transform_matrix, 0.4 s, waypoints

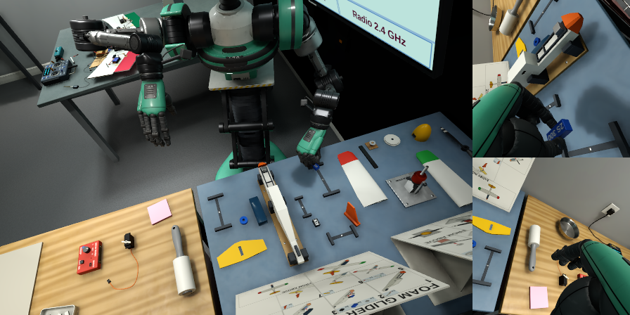R 471 -164 333, 0 0 -100, 100 0 0, 96, tips 15 -12 123, 21 106 124, 4 106 125, -13 107 122, -28 104 102. L 454 262 94, 25 32 -91, -56 81 13, 5, tips 15 -33 124, 15 -61 125, 7 -45 63, -10 -42 56, -22 -42 51. Base. Camera 984 132 861, -59 -14 -79, -5 99 -14
right matrix: 0.000 1.000 -0.002 0.471 1.000 0.000 0.000 -0.164 0.000 -0.002 -1.000 0.333; gripper: 0.096; thumb: 0.015 -0.012 0.123; index: 0.021 0.106 0.124; middle: 0.004 0.106 0.125; ring: -0.013 0.107 0.122; little: -0.028 0.104 0.102
left matrix: -0.786 -0.565 0.250 0.454 -0.483 0.814 0.322 0.262 -0.385 0.132 -0.913 0.094; gripper: 0.005; thumb: 0.015 -0.033 0.124; index: 0.015 -0.061 0.125; middle: 0.007 -0.045 0.063; ring: -0.010 -0.042 0.056; little: -0.022 -0.042 0.051
base: 0.000 0.000 0.000

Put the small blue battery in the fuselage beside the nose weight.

right matrix: 0.000 1.000 -0.002 0.471 1.000 0.000 0.002 -0.164 0.002 -0.002 -1.000 0.333
left matrix: -0.873 -0.380 0.306 0.477 -0.288 0.908 0.305 0.156 -0.394 0.178 -0.902 0.113; gripper: 0.000; thumb: 0.016 -0.041 0.122; index: 0.016 -0.053 0.123; middle: 0.007 -0.046 0.063; ring: -0.011 -0.042 0.056
